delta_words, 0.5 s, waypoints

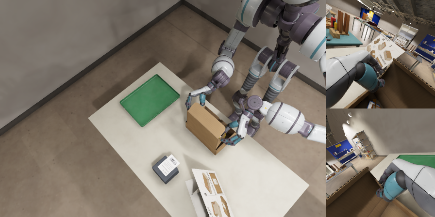R 56 1316 672, -25 55 -80, -96 0 30, 16, tips 20 40 153, 25 78 156, 6 73 155. L 213 1315 502, -81 57 -13, -17 0 99, 16, tips 21 -44 152, 31 -79 154, 6 -82 154. Base. Camera 2291, -9 88 47, 100 10 0

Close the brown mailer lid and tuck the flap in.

R right 8 down 2 away 5 ccw 12 open 24t501487500i506512495m500514500 L right 6 up 1 away 5 cw 12 open 28t499517501i498487499m500489501 B500500500
